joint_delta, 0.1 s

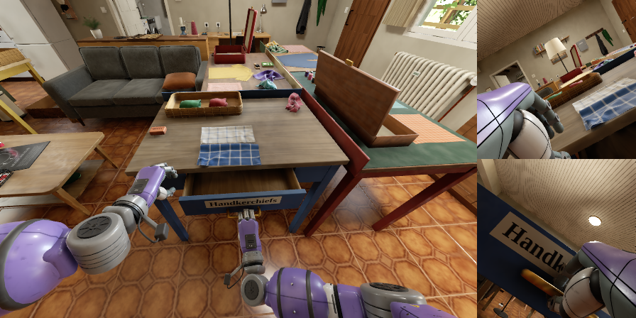R joints 45 24 -83 84 -80 -77 119, 453 -46 684, 83 0 -55, 55 0 83, 0, tips 16 44 123, 22 53 124, 4 51 123, -12 56 120. L joints 81 67 -87 139 -18 -65 99, 481 164 884, 54 -14 -83, -84 0 -55, 26, tips 15 -26 124, 21 -67 126, 4 -68 125, -13 -68 122. Torso joints 384. Base. Head -5 45. Camera 183 -7 1266, 70 -6 -71, -9 -100 0

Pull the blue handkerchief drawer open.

R489504497514489487495500t506533481i498480490m500496498r501497499 L499501500502498499500501t501501500i500500500m500499500r500500500 E500501
